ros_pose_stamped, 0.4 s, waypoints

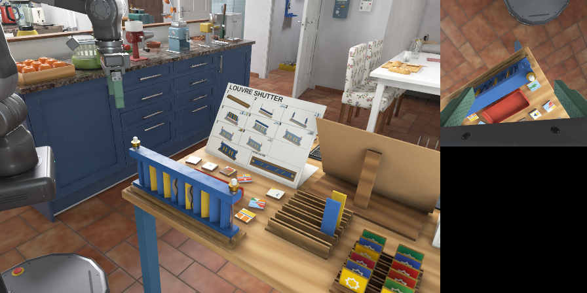R 381 -218 1144, 0 0 -100, 0 100 0, 110. Base. Camera 276 -1112 1429, 38 81 -45, 91 -42 3
pose: {position: {x: 0.3813, y: -0.2175, z: 1.1438}, orientation: {x: 0.000, y: -1.000, z: -0.001, w: 0.000}}
gripper: {position: 0.1100}
base: {forward: 0.0000, left: 0.0000, turn_left: 0.000}

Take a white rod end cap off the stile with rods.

pose: {position: {x: 0.3812, y: -0.2171, z: 1.1439}, orientation: {x: 0.000, y: -1.000, z: 0.000, w: 0.000}}
base: {forward: -0.0206, left: -0.0933, turn_left: 0.050}
